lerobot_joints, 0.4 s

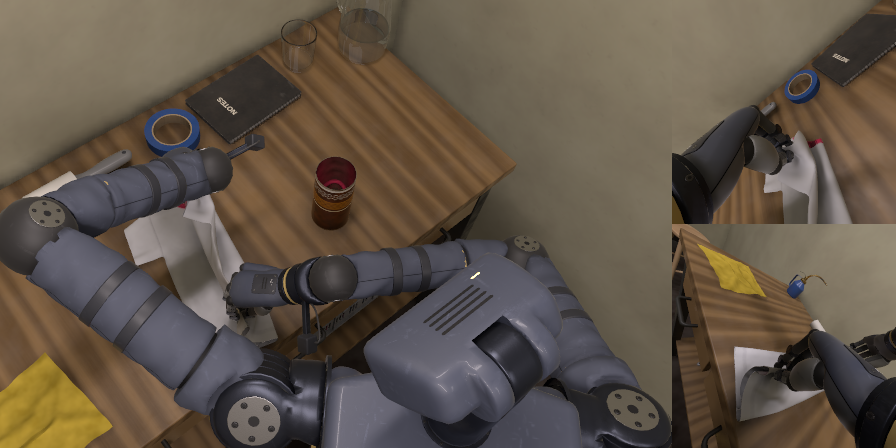R joints 67 -8 -91 100 -134 52 -155, 297 286 81, 7 21 -98, 3 98 21, 0, tips 16 41 125, 23 54 126, 3 48 126, -13 47 122, -28 49 109. L joints -48 120 27 113 58 -63 104, 519 411 106, 0 0 -100, -72 -69 -1, 0, tips 14 -36 124, 22 -48 125, 4 -42 123, -13 -47 121, -28 -49 109. Torso joints 646. Camera -178 184 1200, 51 -4 -86, 7 -99 9
{"right_j1.pos": 67.4, "right_j2.pos": -8.1, "right_j3.pos": -90.5, "right_j4.pos": 100.3, "right_j5.pos": -133.7, "right_j6.pos": 51.5, "right_j7.pos": -155.1, "right_grip.pos": 0, "right_thumb_x.pos": 15.7, "right_thumb_y.pos": 40.9, "right_thumb_z.pos": 125.1, "right_index_x.pos": 22.6, "right_index_y.pos": 54.2, "right_index_z.pos": 126.2, "right_middle_x.pos": 3.1, "right_middle_y.pos": 48.3, "right_middle_z.pos": 126.0, "right_ring_x.pos": -12.9, "right_ring_y.pos": 47.0, "right_ring_z.pos": 122.0, "right_little_x.pos": -27.7, "right_little_y.pos": 49.1, "right_little_z.pos": 109.3, "left_j1.pos": -47.8, "left_j2.pos": 120.0, "left_j3.pos": 27.4, "left_j4.pos": 113.3, "left_j5.pos": 57.7, "left_j6.pos": -63.1, "left_j7.pos": 104.0, "left_grip.pos": 0, "left_thumb_x.pos": 14.1, "left_thumb_y.pos": -35.8, "left_thumb_z.pos": 123.7, "left_index_x.pos": 21.6, "left_index_y.pos": -48.1, "left_index_z.pos": 124.9, "left_middle_x.pos": 4.2, "left_middle_y.pos": -42.4, "left_middle_z.pos": 122.7, "left_ring_x.pos": -12.5, "left_ring_y.pos": -46.8, "left_ring_z.pos": 121.3, "left_little_x.pos": -27.6, "left_little_y.pos": -48.7, "left_little_z.pos": 109.0, "t1.pos": 645.9}

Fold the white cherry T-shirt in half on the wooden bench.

{"right_j1.pos": 66.5, "right_j2.pos": -9.7, "right_j3.pos": -91.3, "right_j4.pos": 99.1, "right_j5.pos": -135.1, "right_j6.pos": 51.4, "right_j7.pos": -154.3, "right_grip.pos": 0, "right_thumb_x.pos": 17.3, "right_thumb_y.pos": 61.0, "right_thumb_z.pos": 116.7, "right_index_x.pos": 20.4, "right_index_y.pos": 41.4, "right_index_z.pos": 121.0, "right_middle_x.pos": 4.5, "right_middle_y.pos": 42.5, "right_middle_z.pos": 123.1, "right_ring_x.pos": -12.9, "right_ring_y.pos": 47.5, "right_ring_z.pos": 122.0, "right_little_x.pos": -27.5, "right_little_y.pos": 49.4, "right_little_z.pos": 109.3, "left_j1.pos": -45.4, "left_j2.pos": 114.9, "left_j3.pos": 24.3, "left_j4.pos": 114.1, "left_j5.pos": 54.7, "left_j6.pos": -62.3, "left_j7.pos": 101.2, "left_grip.pos": 0, "left_thumb_x.pos": 17.0, "left_thumb_y.pos": -52.0, "left_thumb_z.pos": 117.9, "left_index_x.pos": 20.1, "left_index_y.pos": -38.2, "left_index_z.pos": 120.2, "left_middle_x.pos": 4.6, "left_middle_y.pos": -41.9, "left_middle_z.pos": 122.2, "left_ring_x.pos": -12.5, "left_ring_y.pos": -47.2, "left_ring_z.pos": 121.1, "left_little_x.pos": -27.5, "left_little_y.pos": -48.7, "left_little_z.pos": 109.0, "t1.pos": 645.9}
